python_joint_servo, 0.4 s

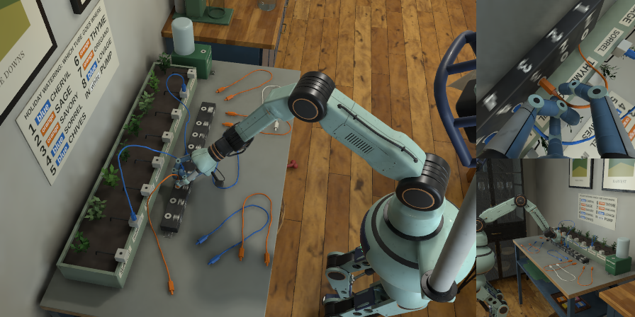R joints 17 50 90 108 42 -142, 685 -56 883, 73 42 -54, 47 27 84, 21, tips 0 26 106, 13 7 141, -14 7 141. Torso joints 275. Base. Camera 342 780 2072, 11 -63 -77, -98 -17 1
arm.servo_j([0.294, 0.868, 1.576, 1.891, 0.735, -2.472])
arm.gripper.move(0.021)
arm.move_thumb(0.000, 0.026, 0.106)
arm.move_index(0.013, 0.007, 0.141)
arm.move_middle(-0.014, 0.007, 0.141)
torso.move(0.275)
base.move(0.000, 0.000, 0.000)

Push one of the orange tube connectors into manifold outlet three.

arm.gripper.move(0.048)
arm.move_thumb(0.000, 0.026, 0.109)
arm.move_index(0.032, 0.018, 0.146)
arm.move_middle(-0.032, 0.019, 0.146)
